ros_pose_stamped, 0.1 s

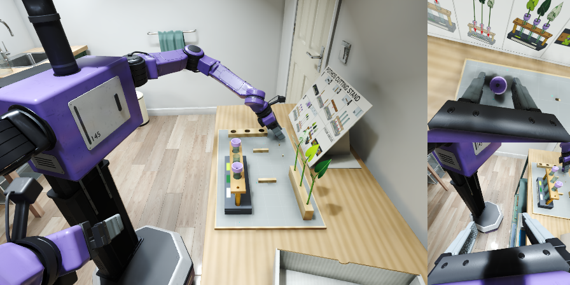R 345 -328 1107, -31 69 -66, 83 54 17, 94. L 611 458 856, 55 17 -82, 29 -96 0, 56. Base. Camera 642 -479 1449, -29 77 -57, 95 31 -6
right_pose: {position: {x: 0.3451, y: -0.3281, z: 1.1068}, orientation: {x: -0.403, y: -0.816, z: -0.262, w: 0.321}}
right_gripper: {position: 0.0940}
left_pose: {position: {x: 0.6109, y: 0.4579, z: 0.8565}, orientation: {x: -0.944, y: -0.139, z: -0.296, w: 0.045}}
left_gripper: {position: 0.0560}
base: {forward: 0.0000, left: 0.0000, turn_left: 0.000}

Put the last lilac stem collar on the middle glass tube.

right_pose: {position: {x: 0.3450, y: -0.3282, z: 1.1068}, orientation: {x: -0.403, y: -0.816, z: -0.262, w: 0.321}}
left_pose: {position: {x: 0.6110, y: 0.4579, z: 0.8563}, orientation: {x: -0.944, y: -0.138, z: -0.296, w: 0.045}}
left_gripper: {position: 0.0260}
base: {forward: 0.0001, left: 0.0000, turn_left: 0.000}
